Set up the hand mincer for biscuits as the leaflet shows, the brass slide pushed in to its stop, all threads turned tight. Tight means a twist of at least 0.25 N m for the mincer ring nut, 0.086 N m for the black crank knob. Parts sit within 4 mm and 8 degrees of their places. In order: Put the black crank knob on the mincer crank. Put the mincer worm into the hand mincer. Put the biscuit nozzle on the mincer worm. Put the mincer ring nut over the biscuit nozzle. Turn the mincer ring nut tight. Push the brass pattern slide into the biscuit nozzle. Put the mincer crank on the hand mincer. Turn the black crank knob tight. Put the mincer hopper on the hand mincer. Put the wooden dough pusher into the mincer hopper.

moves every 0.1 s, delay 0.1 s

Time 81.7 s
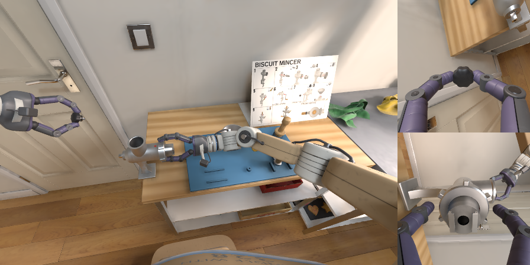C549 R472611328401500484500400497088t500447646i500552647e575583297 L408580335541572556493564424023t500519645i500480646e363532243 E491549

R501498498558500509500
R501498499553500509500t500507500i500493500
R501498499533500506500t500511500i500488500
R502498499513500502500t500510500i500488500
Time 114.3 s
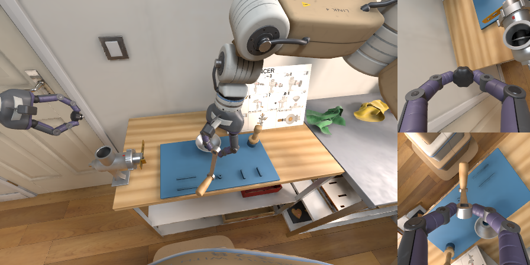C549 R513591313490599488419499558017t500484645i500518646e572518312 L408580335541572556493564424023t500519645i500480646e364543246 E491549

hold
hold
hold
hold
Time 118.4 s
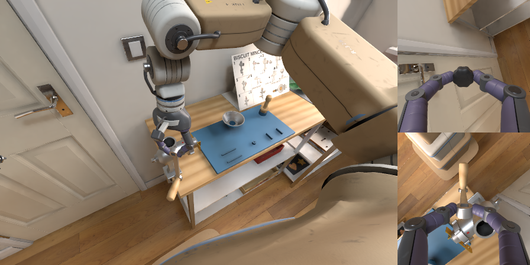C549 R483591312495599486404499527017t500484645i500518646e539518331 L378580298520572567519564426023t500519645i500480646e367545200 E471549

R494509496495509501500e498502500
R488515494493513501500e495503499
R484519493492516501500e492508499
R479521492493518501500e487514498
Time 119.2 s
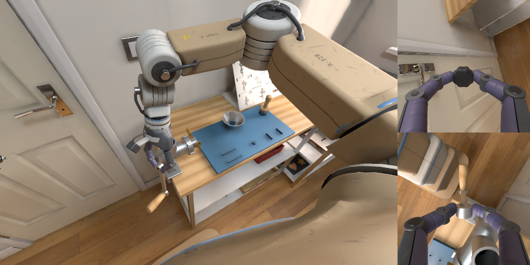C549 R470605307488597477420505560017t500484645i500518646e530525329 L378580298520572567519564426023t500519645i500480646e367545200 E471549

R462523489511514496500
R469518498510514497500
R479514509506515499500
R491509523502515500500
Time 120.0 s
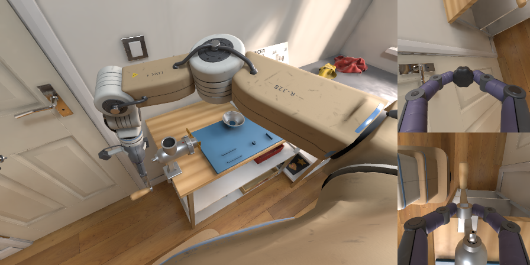C549 R452619315491599494451501587017t500484645i500518645e510533316 L378580298520572567519564425023t500519645i500480646e367545200 E471549

hold
R502498499501500500500
R502498499
hold
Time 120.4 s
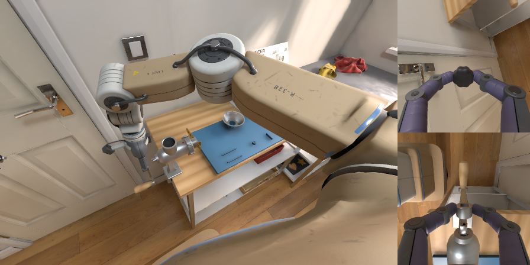C549 R453619319492600497453499588017t500484645i500518646e510533316 L378580298520572567519564426023t500519645i500480646e367545200 E471549

R505498500502500501500
R507498501503500502500
R508499502504500502500
R507499502504500502500
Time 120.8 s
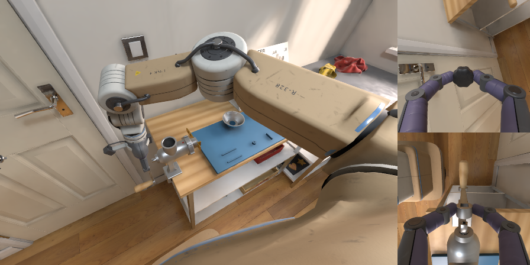C549 R454619320491600500453496588017t500484645i500518646e512533317 L378580298520572567519564426023t500519645i500480646e367545200 E471549

R507499501504500502500
R507498501504500501500
R507498502503500501500
R507498502
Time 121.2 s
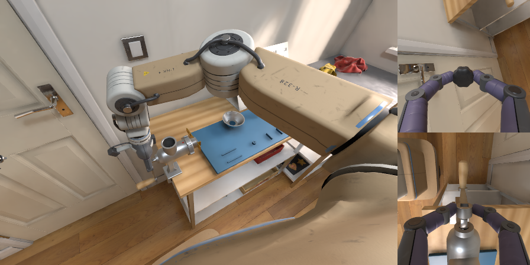C549 R456620321489599505453490588017t500484645i500518646e515533320 L378580298520572567519564426023t500519645i500480646e367545200 E471549

R507499502
R507499502
R506498502498500499500
R506498502495500498500
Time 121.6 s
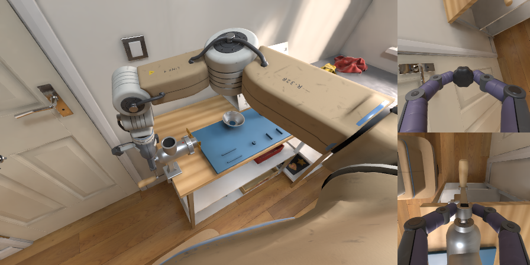C549 R458620322488599507453489588017t500484645i500518646e517533322 L378580298520572567519564426023t500519645i500480646e367545200 E471549

R506498503494500497500
R506498503494500496500
R505497502494500497500
hold
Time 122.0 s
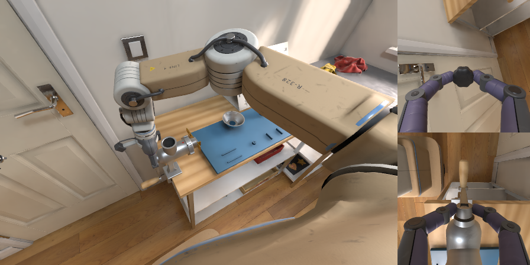C549 R460620323492600499453497588017t500484645i500518646e516533321 L378580298520572567519564426023t500519645i500480646e367545200 E471549

hold
hold
L512505503501503494500
L523514507502506488500
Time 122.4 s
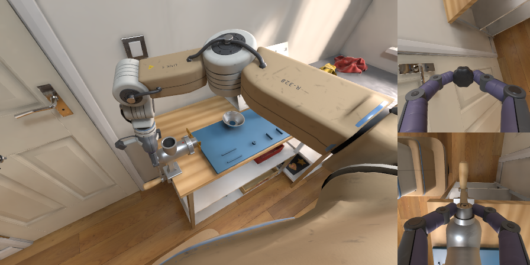C549 R460620323494600496453501588017t500484645i500518646e516533321 L378580298520572567519564426023t500519645i500480646e367545200 E471549

L534522511502508482500
L542527514503509478500
L546529515503509475500
L548530515502509475500
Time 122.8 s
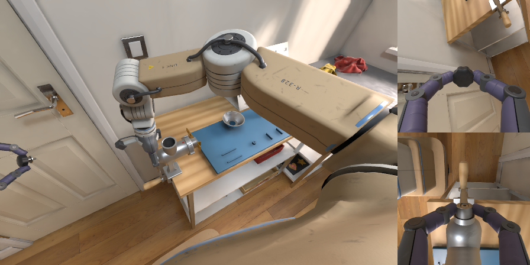C549 R460620323494600496453501588017t500484645i500518646e516533321 L391588302542563565526561425023t500519645i500480646e368552203 E471549

L548528514501508476500
L548528513500507477500
L550529513500507477500
L550528512500506478500
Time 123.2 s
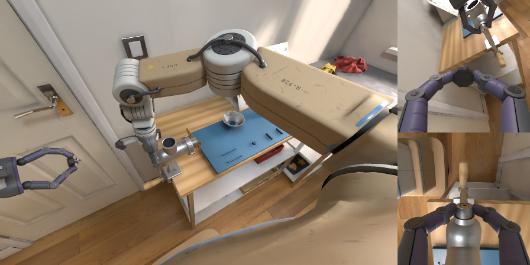C549 R460620323494600496453501588017t500484645i500518646e516533321 L411600308568542560537550422023t500519645i500480646e374566212 E471549

L551528512500506479500
L551527511500505480500
L552527510499505480500
L548524509499504483500
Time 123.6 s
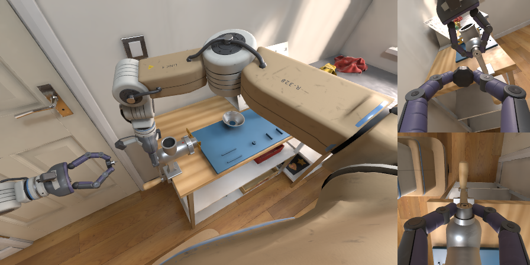C549 R460620323494600496453501588017t500484645i500518646e516533321 L431612313583519553543538418023t500519645i500480646e386578224 E471549

L538519507499502487500
L527513504500501491500
R502498499 L515506501
hold
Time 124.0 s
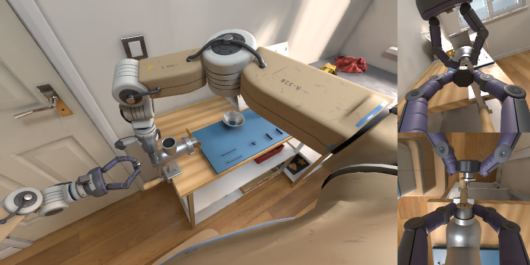C549 R460620323494600496453501588017t500484645i500518646e516533320 L447620316587501549547527416023t500519645i500480646e399583235 E471549

hold
hold
hold
L502498499
hold
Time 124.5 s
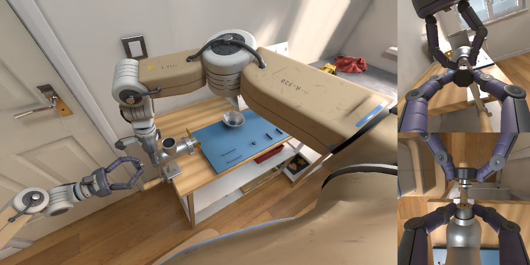C549 R460620323494600496453501588017t500484645i500518646e516533321 L448621317587500549547527416023t500519645i500480646e400583236 E471549

L503497499
hold
hold
L501498498
L502498498
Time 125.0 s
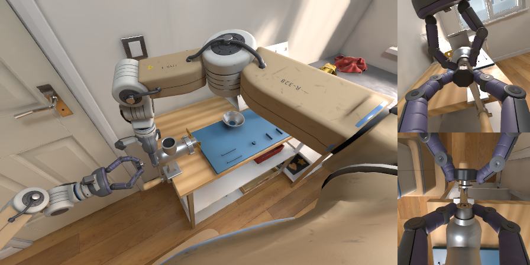C549 R460620323494600496453501588017t500484645i500518646e516533321 L448621317587500549547527416023t500519645i500480646e400583236 E471549

L504498500
L506499501
L507499502
L507499501
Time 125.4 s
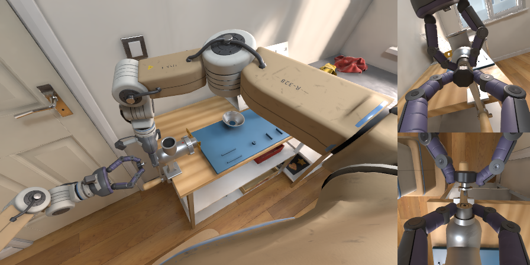C549 R460620323494600496453501588017t500484645i500518646e516533321 L449621317587500549547527416023t500519645i500480646e400583236 E471549

L507498502
L507499502499500500500
L507499502
L507498501
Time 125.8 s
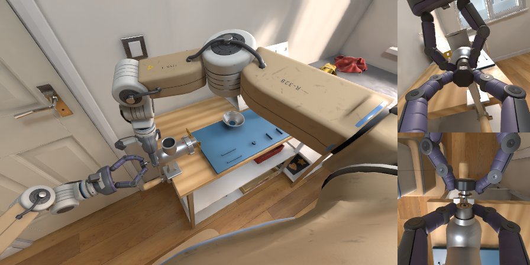C549 R460620323494600496453501588017t500484645i500518646e516533321 L452622318587501549547527416023t500519645i500480646e402583238 E471549

L507497501
L506497501
L506498501
L506498501
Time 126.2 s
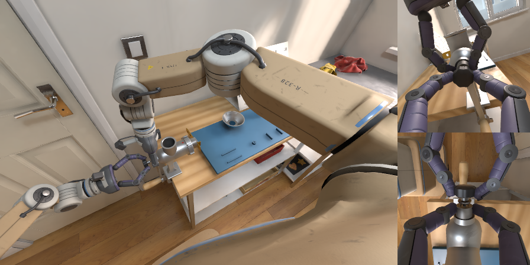C549 R460620323494600496453501588017t500484645i500518646e516533321 L454621319587501549547527416023t500519645i500480646e403583238 E471549

L506498501
hold
L502498499
hold
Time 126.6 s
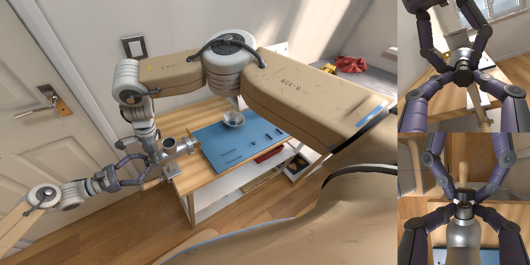C549 R460620323494600496453501588017t500484645i500518646e516533321 L455622320587501549547527416023t500519645i500480646e404584239 E471549

hold
hold
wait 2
L502498499519500511500
L502498499539500522500
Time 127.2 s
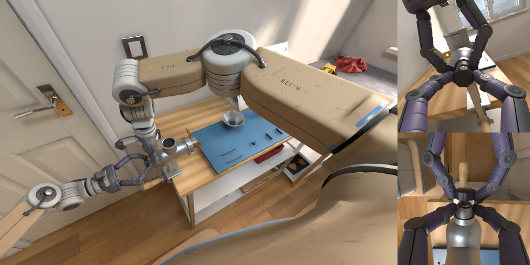C549 R460620323494600496453501588017t500484645i500518646e516533321 L454622320587501549547527416023t500519645i500480646e404583239 E471549

L502498499549500528500
L502498499549500527500
L502498499550500527500
L502498499549500527500
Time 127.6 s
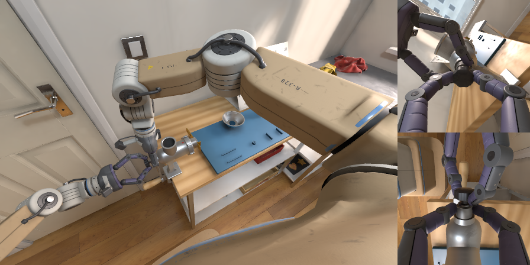C549 R460620323494600496453501588017t500484645i500518646e516533321 L454622320587501549527582450023t500519645i500480646e401584236 E471549

L502498499549500528500
L501498500549500528500
L501498500550500528500
L502498499549500527500
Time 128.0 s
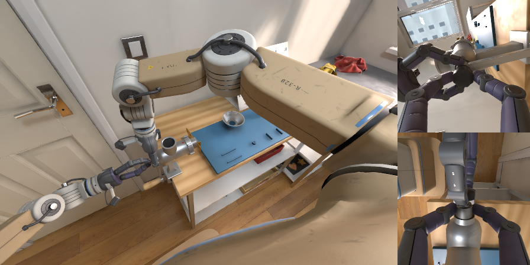C549 R460620323494600496453501588017t500484645i500518646e516533321 L454622320587501549485595526023t500519645i500480646e399583235 E471549

L502498499549500527500
L502498499549500528500
L502498500549500527500
L502498499549500527500
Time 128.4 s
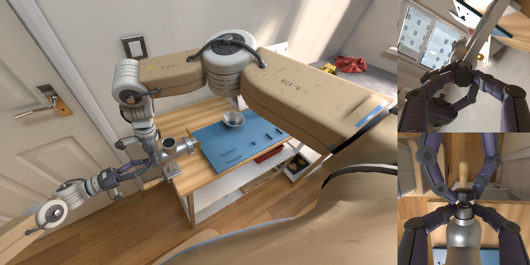C549 R460620323494600496453501588017t500484645i500518646e516533321 L454622320587500549458553574023t500519645i500480646e398582236 E471549

L502497499549500527500
L502497499549500527500
L502498499549500528500
L502498499549500527500
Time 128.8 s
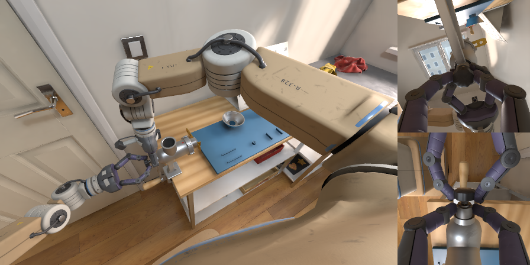C549 R460620323494600496453501588017t500484645i500518646e516533321 L454621320587500549454467582023t500519645i500480646e399581237 E471549

L502498499549500527500e514503509
L502498499549500528500
L502497499550500528500
L502498499549501527500
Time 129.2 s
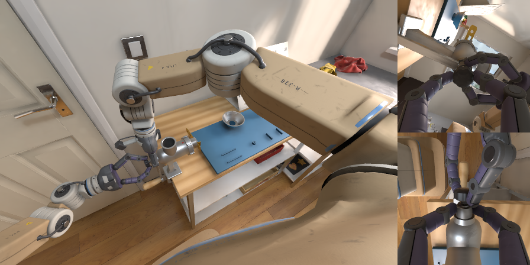C549 R460620323494600496453501588017t500484645i500518646e516533321 L454621320587501549481409537023t500519645i500480646e402581240 E471549

L502498498549501527500
L502498498550500527500
L502498498549500527500
L503498498549500527500
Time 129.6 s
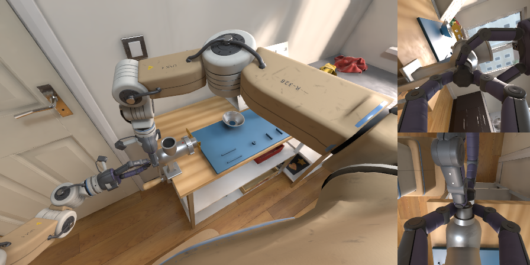C549 R460620323494600496453501588017t500484645i500518646e516533320 L454622320588501548518407468023t500519645i500480646e409585241 E471549

L503498498548500527500
L502498498549500527500
L502498498549500527500
L502498499546501525500
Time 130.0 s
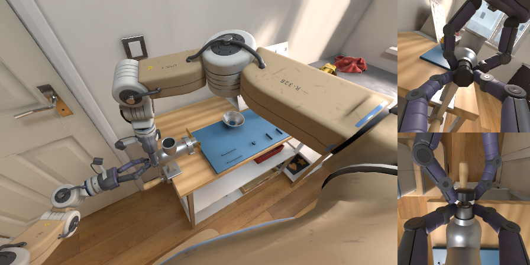C549 R460620323494600496453501588017t500484645i500518646e515533320 L454622320587501549545461420023t500519645i500480646e416588242 E471549

L502498499530500517500
L502498498512500507500
hold
hold
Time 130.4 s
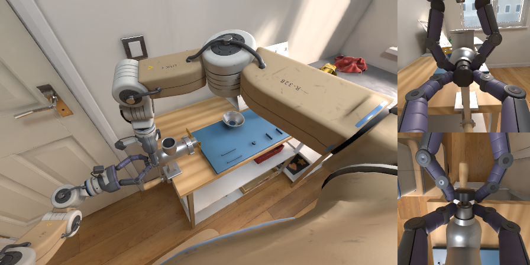C549 R460620323494600496453501588017t500484645i500518646e515533321 L455622320587501549549501413023t500519645i500480646e418589242 E471549

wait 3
Lt500477490i500534483
Lt500489496i500518494
Lt500501500i500500501
Lt500502500i500498500
Lt500504500i500496500
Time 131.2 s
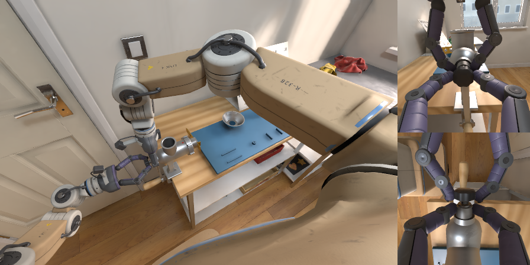C549 R460620323494600496453501588017t500484645i500518646e515533321 L454622320587501549549501413025t500520645i500479646e418589242 E471549

hold
L502497499
Lt500502500i500498500
Lt500502500
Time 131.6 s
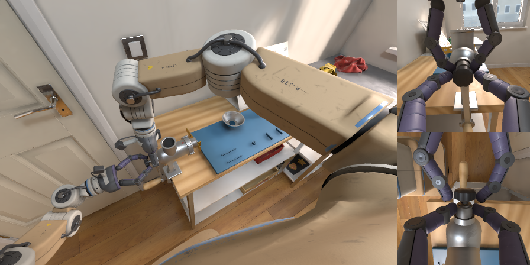C549 R460620323494600496453501588017t500484645i500518646e515533320 L455622320587501549549501413032t500524645i500475646e418589242 E471549

L502497498488500493500t500502500i500498500
L502497498470500483500
L501497498457500476500t500501500
L501497498452499474500t500501501
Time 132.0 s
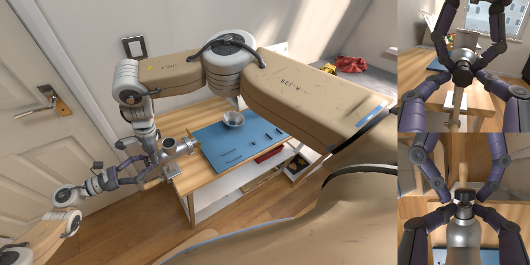C549 R460620323494600496453501588017t500484645i500518646e515533320 L455622320588500548546471416036t500526645i500473646e417589242 E471549

L501497498451499474500
L501497498452499474500
L501496498452500473500
L501496499452500473500
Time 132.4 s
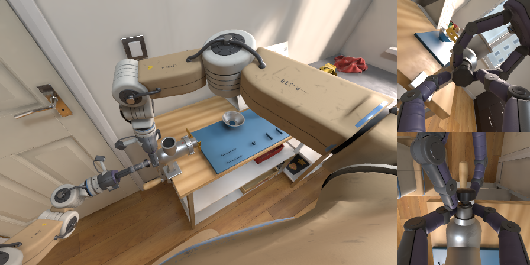C549 R460620323494600496453501588017t500484645i500518646e515533320 L454621320587501549523412460038t500527646i500473646e413587242 E471549

L502496499452500474500
L501497498452499474500
L501497498453499474500
L501497499453500474500
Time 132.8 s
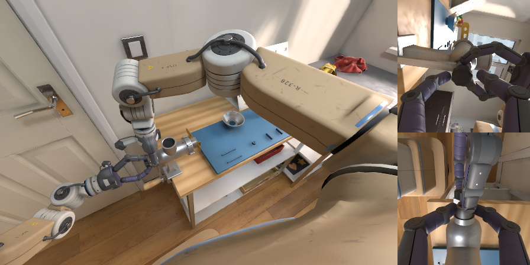C549 R460620323494600496453501588017t500484645i500518646e516533320 L454621320587500549486405527038t500527646i500473646e406583241 E471549

L501498499453500474500
L501498499452500474500
L501498499452500474500
L501498500453500475500
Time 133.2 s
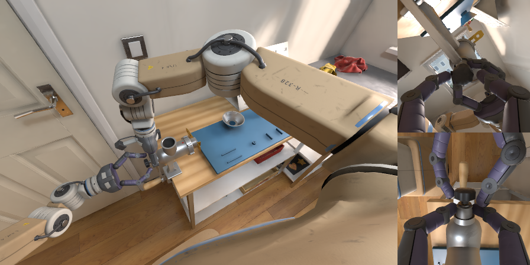C549 R460620323494600496453501588017t500484645i500518646e516533321 L454621320587500549457453577038t500527646i500473646e401581239 E471549

L500498500452500474500
L501498499453500474500
L501499499452500474500
L501499499452500474500
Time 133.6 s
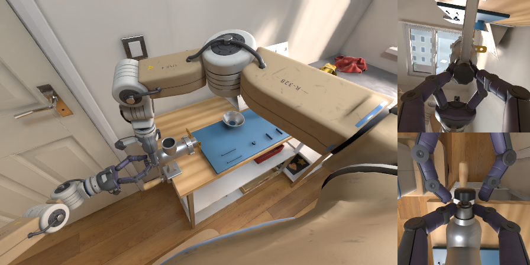C549 R460620323494600496453501588017t500484645i500518646e516533321 L454621320587500549454529584038t500527646i500473646e398581237 E471549

L501499499453500475500
L501498499452500474500
L501498499452500474500
L501499499452500474500
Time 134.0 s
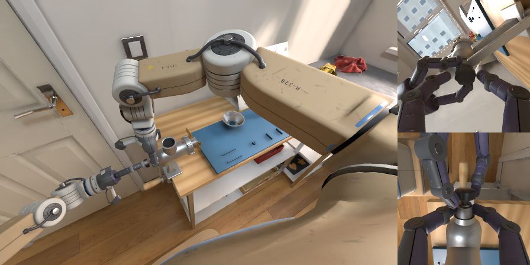C549 R460620323494600496453501588017t500484645i500518646e516533321 L454621320587500549476588542038t500527646i500473646e398582235 E471549

L501499499453500474500
L502499499452500473500
L502499498453500474500
L502498498453501474500t500498500i500501500
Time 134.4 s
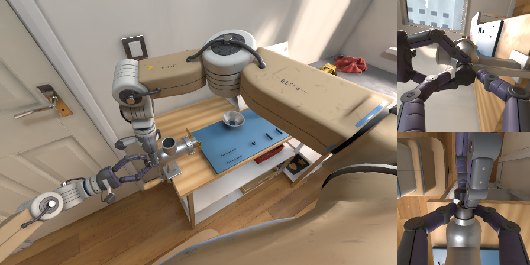C549 R460620323494600496453501588017t500484645i500518646e516533321 L454621320587500549514596475038t500527646i500473646e399583235 E471549

L501498498465501481500t500494500i500510500
L502498499483500491500
Lt500494500i500505500
L502498499500500500500t500498500
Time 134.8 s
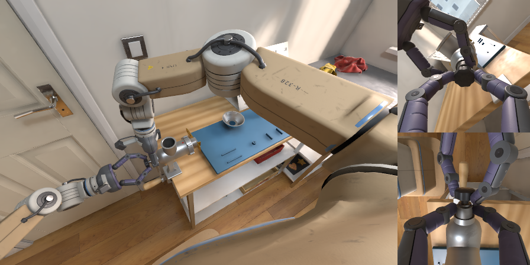C549 R460620323494600496453501588017t500484645i500518646e516533320 L454621320587500548533573440027t500523647i500480647e401583237 E471549

Lt500488496i500515494
Lt500480491i500529486
Lt500475488i500535481
Li500535482
Lt500475488i500536481
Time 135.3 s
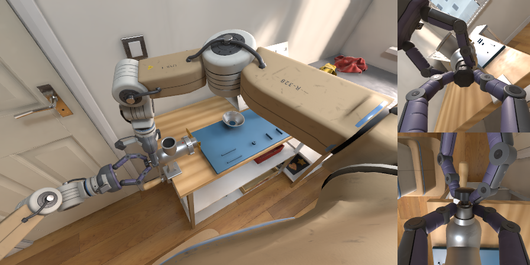C549 R460620323494600496453501588017t500484645i500518646e516533320 L454621320588500548533573440023t500520646i500481646e401583237 E471549

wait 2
L501498499519500511500
L501498499538500521500
L501498499547500526500
L501498499549500527500
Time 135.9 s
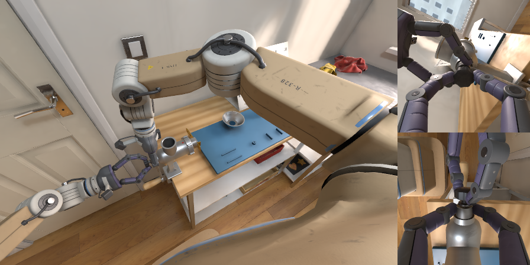C549 R460620323494600496453501588017t500484645i500518646e516533320 L454622320588500548517594470023t500520645i500481646e400583236 E471549

L501498499548500526500
L501498499547500526500
L501498499548500527500
L501498499548499527500
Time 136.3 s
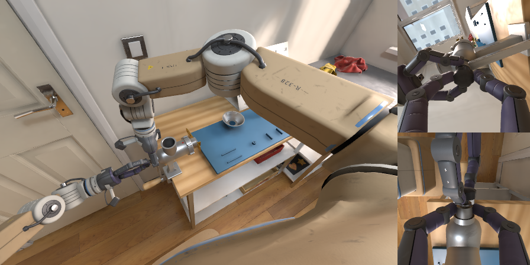C549 R460620323494600496453501588017t500484645i500518646e516533320 L454622320588500548480591537023t500520645i500481646e399582236 E471549

L501498499548499526500
L501498499548500526500
L501498500548500527500
L501498500548500527500
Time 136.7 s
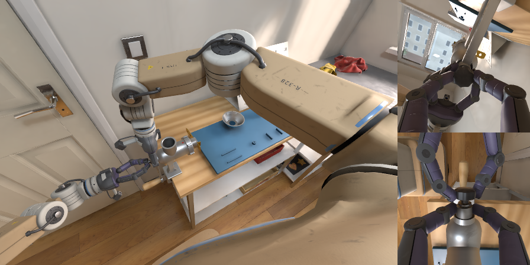C549 R460620323494600496453501588017t500484645i500518646e516533321 L454622320588500548455536582023t500520645i500481646e398582236 E471549

L501497500549500527500e509501508
L502497499549500527500
L502497499548500526500
L501497499549500526500
